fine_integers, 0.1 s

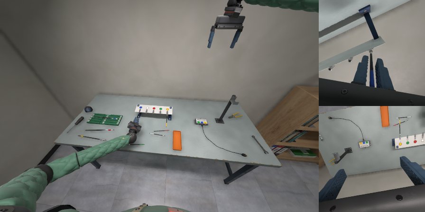R 800 -297 742, 0 0 -100, 0 100 0, 110. L 801 245 119, 100 -1 -7, 5 80 60, 16. Camera 148 3 880, 74 3 -67, 4 -100 0
79993,-29691,74158,-15,-31397,2,11000,80095,24471,11855,5321,15793,4866,1640

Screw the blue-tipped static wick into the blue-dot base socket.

79988,-29680,74169,-28,-31405,23,11000,80114,24324,11766,1378,16552,521,1640
